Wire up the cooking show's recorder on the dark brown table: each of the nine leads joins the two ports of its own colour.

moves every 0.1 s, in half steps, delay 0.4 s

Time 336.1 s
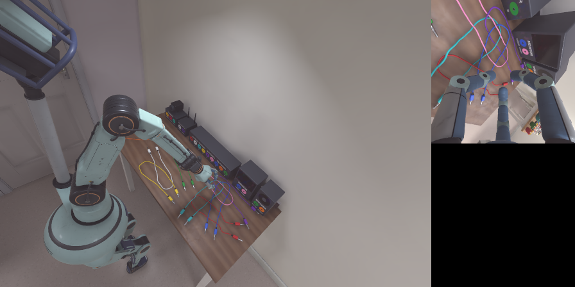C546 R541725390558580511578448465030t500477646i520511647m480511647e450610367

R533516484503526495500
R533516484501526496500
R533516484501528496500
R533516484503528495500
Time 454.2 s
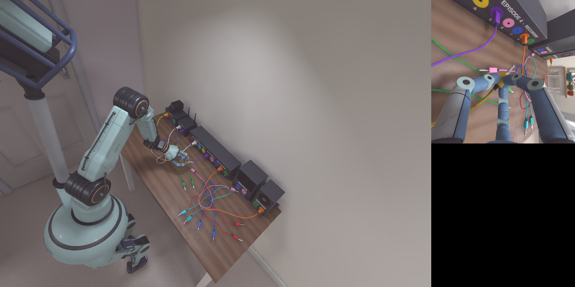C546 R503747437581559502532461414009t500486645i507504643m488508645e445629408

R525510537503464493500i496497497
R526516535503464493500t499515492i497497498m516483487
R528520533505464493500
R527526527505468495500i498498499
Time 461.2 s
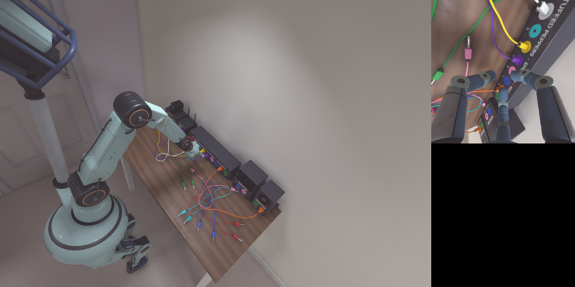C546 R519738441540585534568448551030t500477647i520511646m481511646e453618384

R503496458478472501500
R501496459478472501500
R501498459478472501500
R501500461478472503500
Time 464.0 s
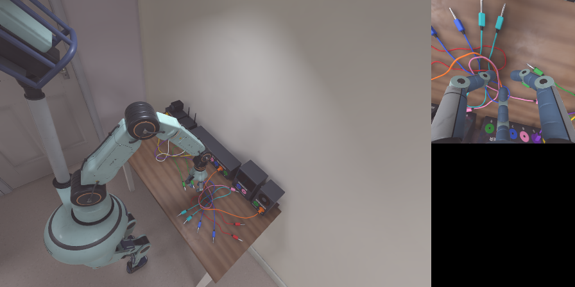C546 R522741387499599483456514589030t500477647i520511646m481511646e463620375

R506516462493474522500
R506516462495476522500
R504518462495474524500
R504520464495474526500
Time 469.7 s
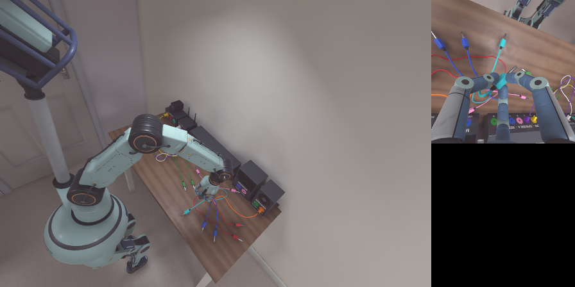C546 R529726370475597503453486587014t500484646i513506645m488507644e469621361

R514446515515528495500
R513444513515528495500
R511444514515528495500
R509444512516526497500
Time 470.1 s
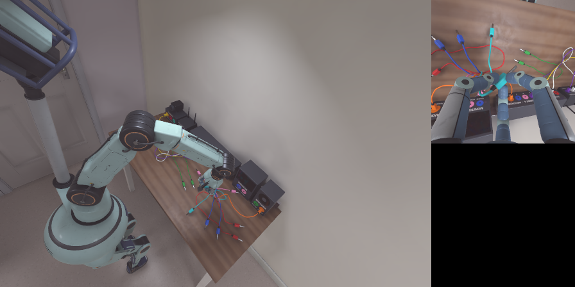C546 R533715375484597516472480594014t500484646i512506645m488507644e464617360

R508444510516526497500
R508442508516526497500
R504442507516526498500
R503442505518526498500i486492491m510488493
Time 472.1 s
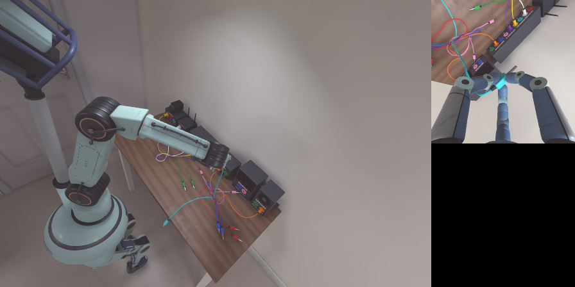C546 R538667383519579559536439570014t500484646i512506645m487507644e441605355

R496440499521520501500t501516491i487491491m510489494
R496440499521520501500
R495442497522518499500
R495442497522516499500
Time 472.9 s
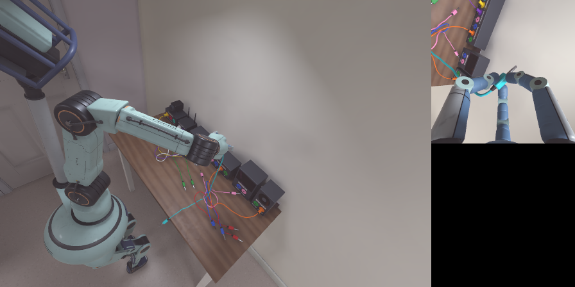C546 R537643383537560571553424537014t500484645i512506645m487507645e429602356

R493444497523512501500
R491442498523512501500
R491442498523512501500
R493444497523510501500
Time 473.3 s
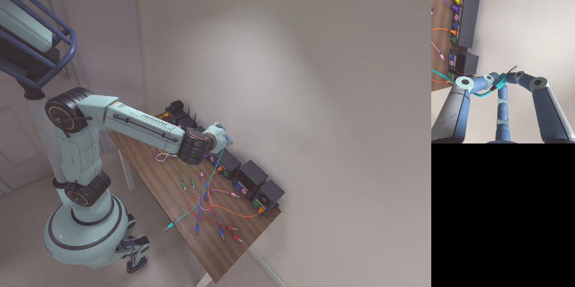C546 R536630382545548575557420517014t500484645i512506645m487507645e424601357

R495442497525508501500
R498442498524508499500
R497442497524506499500
R495442497525504501500
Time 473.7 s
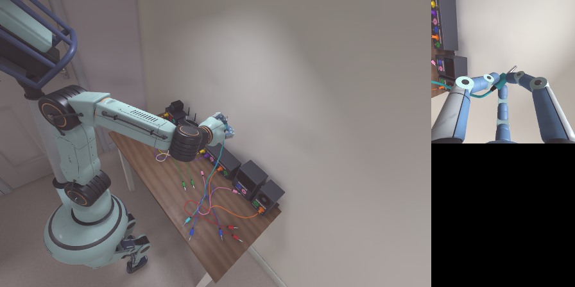C546 R534618382551538577559419500014t500484645i512506645m487507645e419601358

R496444499523504501500
R498444498523504501500
R498442498525502501500
R499444496525500501500
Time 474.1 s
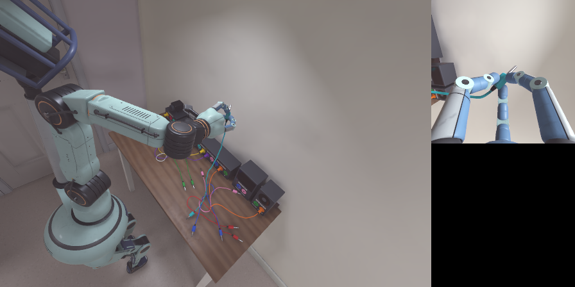C546 R534605381556524579559421482014t500484645i512506645m487507645e417601359

R499444496524500499500
R500442498524498499500
R500442498525496501500
R502444498523496501500
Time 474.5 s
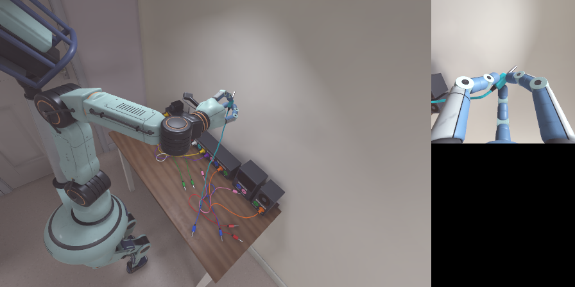C546 R533591381558509581559427465014t500484645i512506645m487507645e417601359

R502444498522496499500
R502444498522494499500
R502444498522492499500
R502444498522490499500
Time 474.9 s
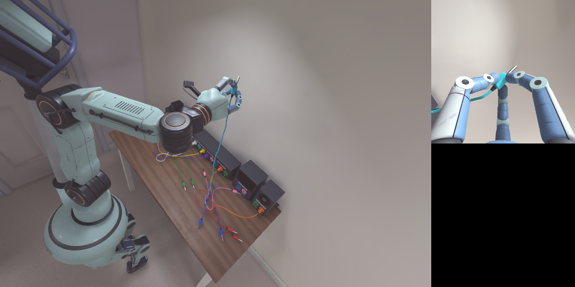C546 R532578381556494582560435454014t500484645i512506645m487507645e419601359

R502444500522490499500
R502444500522488499500
R502450498520488498500
R502470498514492499500
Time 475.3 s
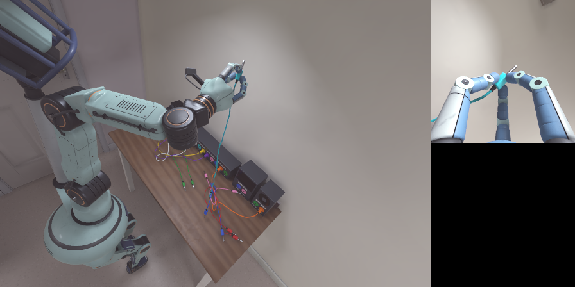C546 R533567380553483583563442448014t500484645i512506645m487507645e422601357

Rt501516491m509488493
hold
hold
hold
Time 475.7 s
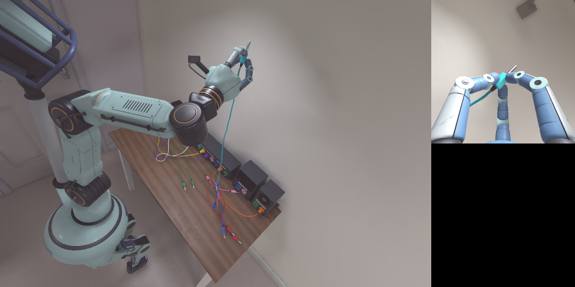C546 R533554380546470583567451445014t500484645i512506645m487507645e428602355

hold
hold
hold
hold
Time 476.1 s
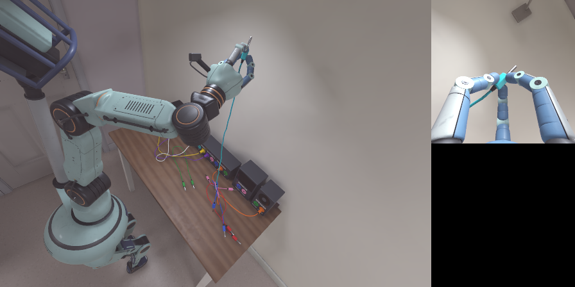C546 R533551380544466583568453444014t500484645i512506645m487507645e428602355

hold
hold
hold
hold
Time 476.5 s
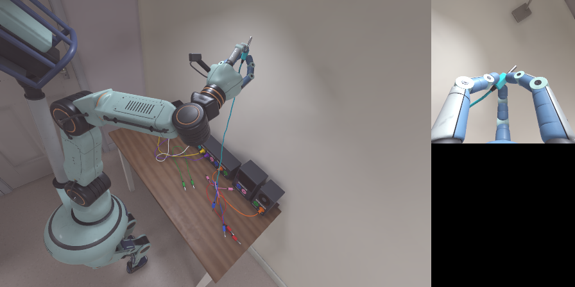C546 R533551380544466583568453444014t500484645i512506645m487507645e428602355

hold
hold
hold
hold
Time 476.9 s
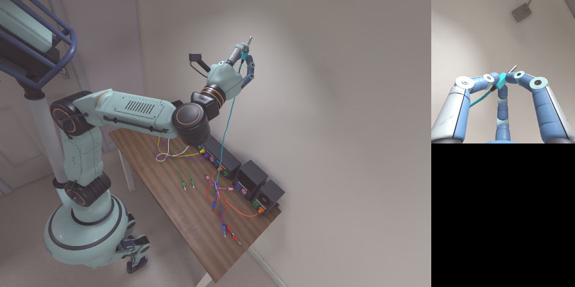C546 R533551380544466583568453444014t500484645i512506645m487507645e428602355

hold
hold
hold
hold
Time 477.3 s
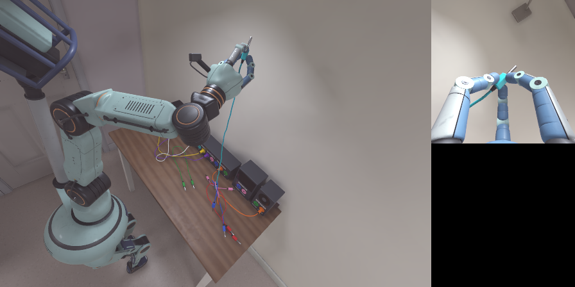C546 R533551380544466583568453444014t500484645i512506645m487507645e428602355

hold
hold
R502500500500502500500
R512504499502506502500
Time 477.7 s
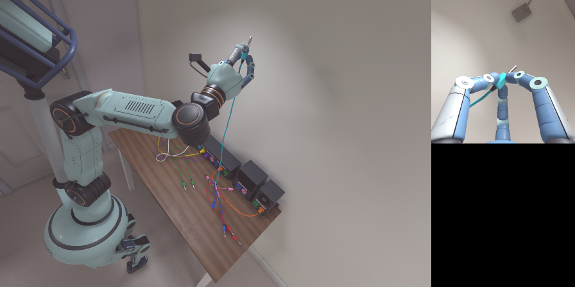C546 R533551380544466583568453444014t500484645i512506645m487507645e428602355

R524510499505512505500
R528512498506522507500
R526512498505530505500
R525514501503536505500
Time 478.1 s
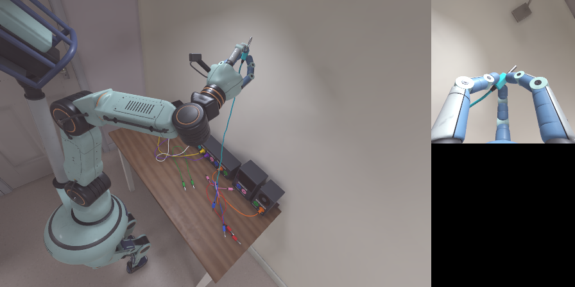C546 R533552380545466583568453444014t500484645i512506645m487507645e428602355

R527514500501538506500
R529512500501536506500
R529512500499534506500
R529512500498534509500
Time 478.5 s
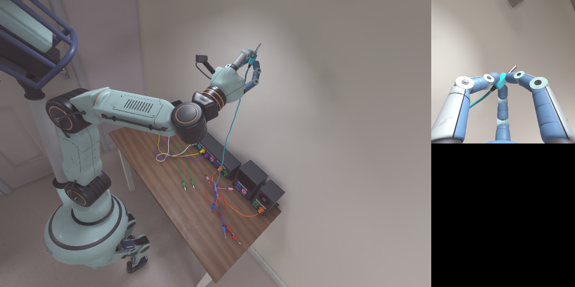C546 R539554379558464574560458432014t500485645i512506645m487507645e424601357

R529510500497532507500
R529512500497532507500
R531512501495530507500
R529510502495530507500
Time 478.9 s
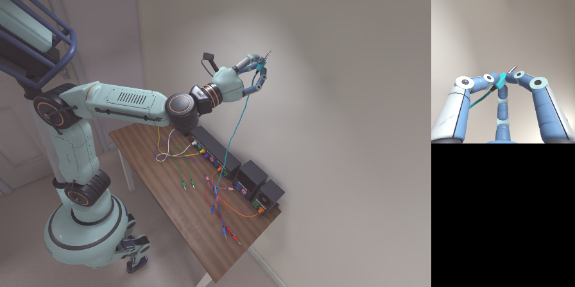C546 R546557378576466555542461418014t500485645i512506645m487507645e416601359

R529510500494530510500
R531512501494528510500
R531512501494528510500
R531512501494528510500
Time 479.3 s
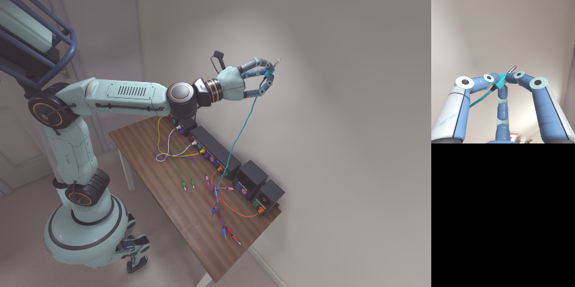C546 R552559378588471539526461412014t500485645i512506645m487507645e414600358

R531510501492530510500
R533510501492530512500
R533510501494528512500t501517490i488491492m509488494
R533512501494526510500
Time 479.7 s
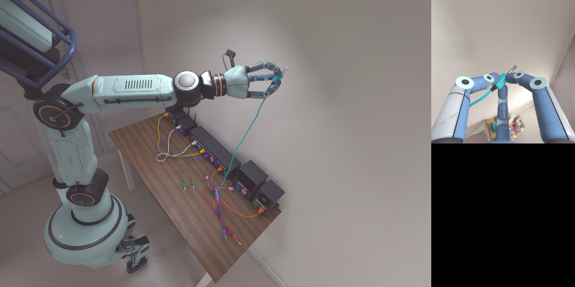C546 R560562377596479518507457410014t500485645i512506645m487507645e417601357

R529510500495522507500
R518506498499512504500
R506502499500504502500
hold
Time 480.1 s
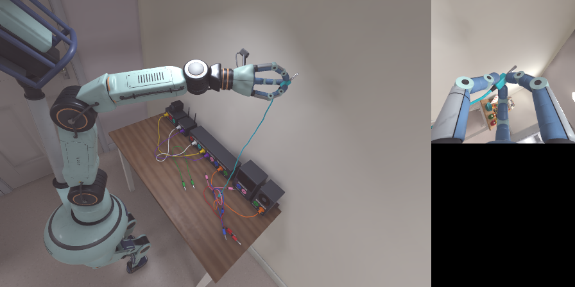C546 R566564377599487499493453412014t500485645i512506645m487507645e426602358

hold
hold
hold
hold
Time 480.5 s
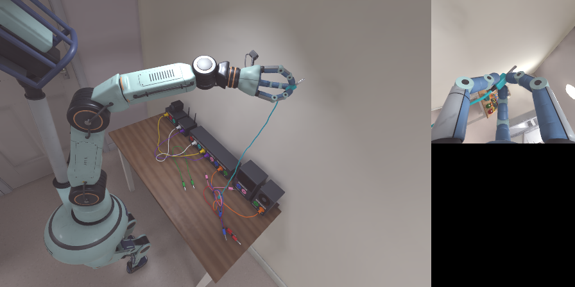C546 R571566376599491487484450415014t500485645i512506645m487507645e432603360

hold
hold
hold
hold
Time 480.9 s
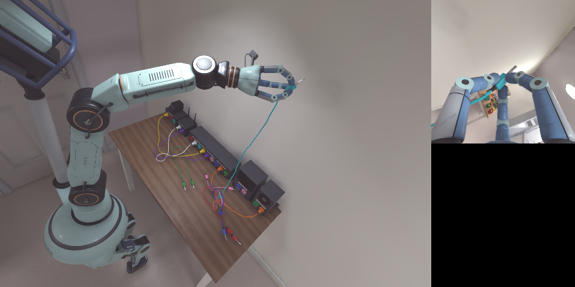C546 R571566377599491487484450415014t500485645i512506645m487507645e432603360

hold
R500514490500504500500
R500530480500506500500
R498546466500508500500
R502556452500508500500
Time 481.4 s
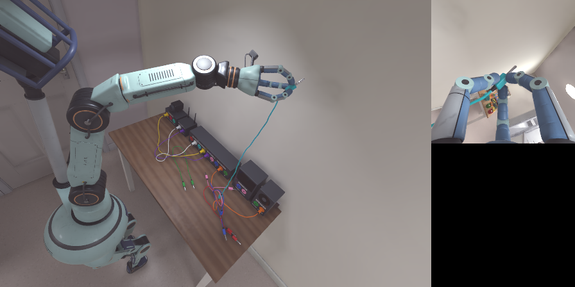C546 R571566376599491487484450415014t500485645i512506645m487507645e432603360

R514560435500508500500t500511494i494494496m505492497
R527556420500508500500
R541540411500508500500
R549522409500508502500
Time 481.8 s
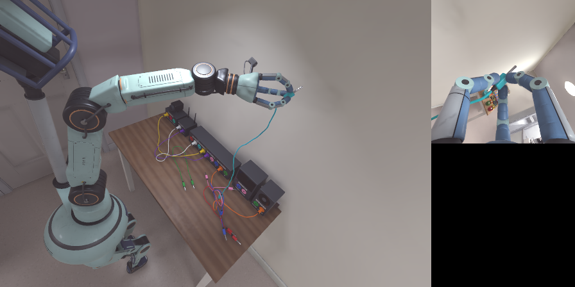C546 R571572372598491483481450415014t500485645i512506645m487507645e430602359

R551510417500510502500
R544506431500510500500
R535504445500508498500t500513493i492493495m508490495
R526502459500508500500t500512494i494494496m506491496
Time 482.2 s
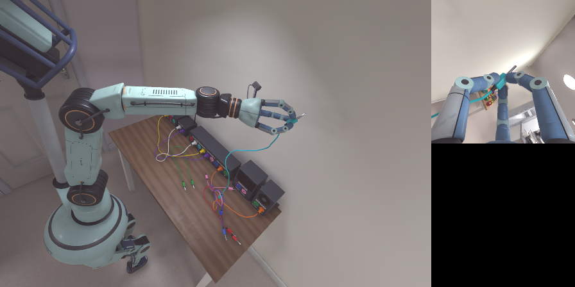C546 R576583356597491478476450416014t500484645i512506645m486507645e431603358

R514500478
hold
hold
hold
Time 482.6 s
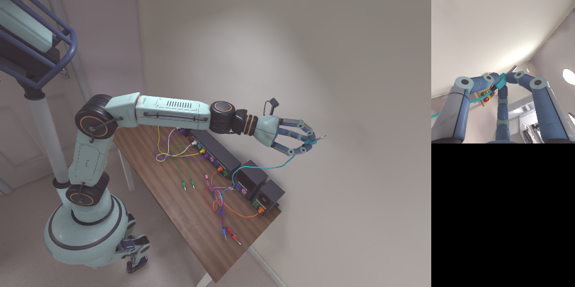C546 R586585341596491472472450418014t500484645i512506645m486507645e441605357

hold
hold
hold
hold
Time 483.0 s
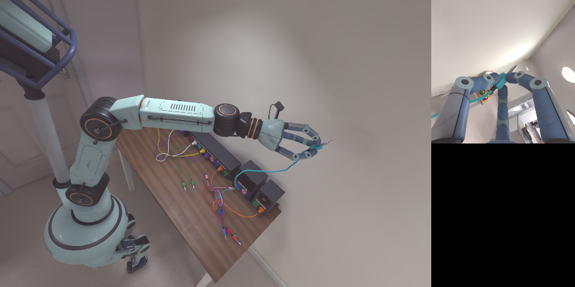C546 R588585338595492470470450419014t500484645i513506645m486507645e443606356

hold
hold
hold
hold
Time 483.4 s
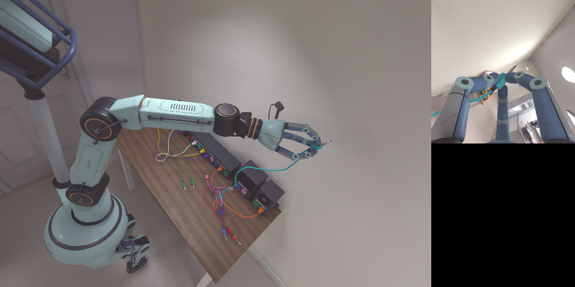C546 R588585338595492470470450419014t500484645i513506645m486507645e443606356

R500496500
R500476500
R500454498
R498436498
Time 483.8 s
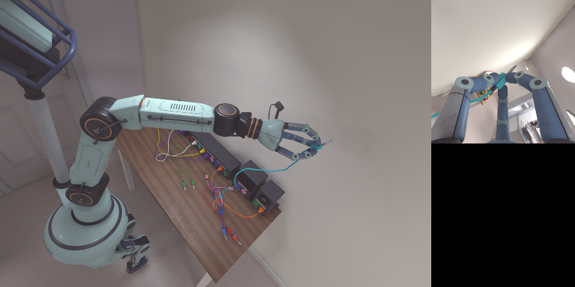C546 R588585338595492470470450419014t500484645i513506645m486507645e443606356

R494426501
R491432504
R491446504
R491472506500500498500
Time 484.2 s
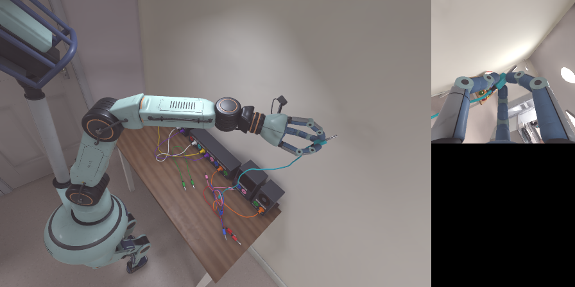C546 R588580338595492470470450419014t500484645i513506645m486507645e445606356

R490500508t500513493i492494495m508490494
R488530509t500514493i490492494m510488493
R484548510t500516491i488491492m512487491
R482558512
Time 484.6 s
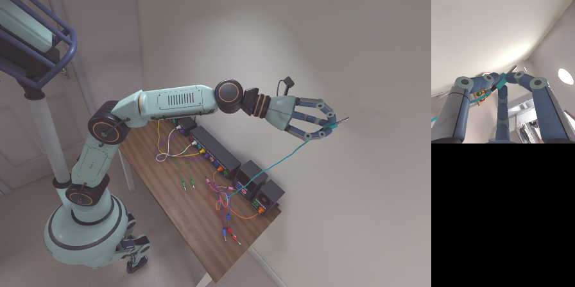C546 R586565338595492470470450419014t500484645i512506645m486507645e448608356

R485560514t500512494i494495496m505491496
R487554513
R490536508i493495496m506491496
R495520503i494495496m506491496
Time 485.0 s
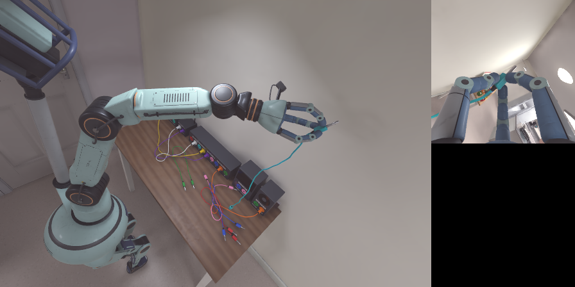C546 R583572340595491470469450419014t500484645i512506645m487507645e443606357

hold
hold
hold
hold
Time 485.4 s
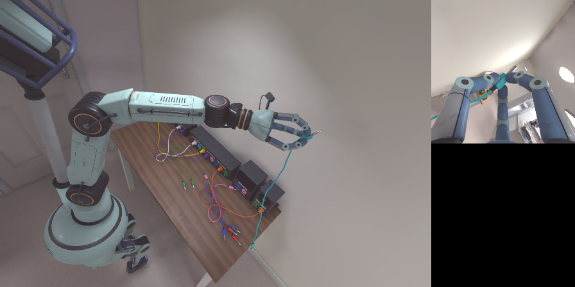C546 R580582343595491470469450419014t500484645i512506645m486507645e436604357

hold
hold
hold
hold
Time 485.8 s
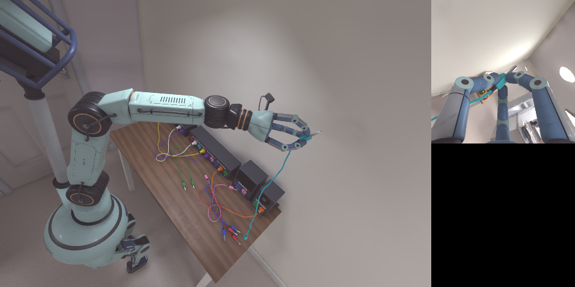C546 R580582343595491470470450419014t500484645i512506645m486507645e436604357

hold
hold
hold
hold
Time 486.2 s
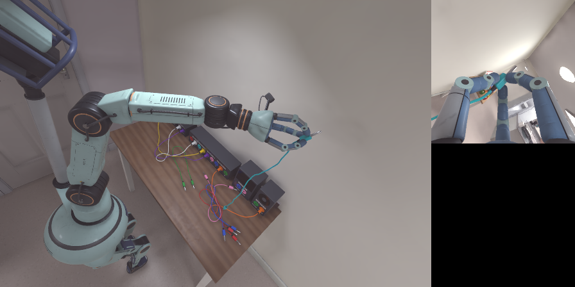C546 R580582343595491470470450419014t500484645i512506645m486507645e436604357

hold
hold
hold
hold
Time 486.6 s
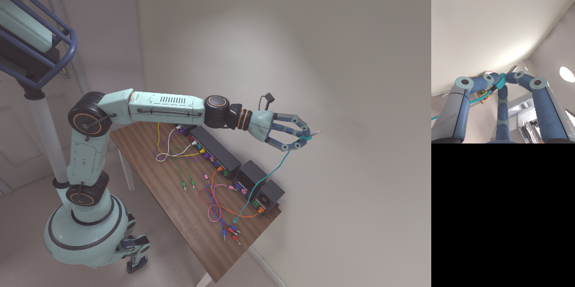C546 R580582343595491470470450419014t500484645i512506645m486507645e436604357

hold
hold
hold
hold
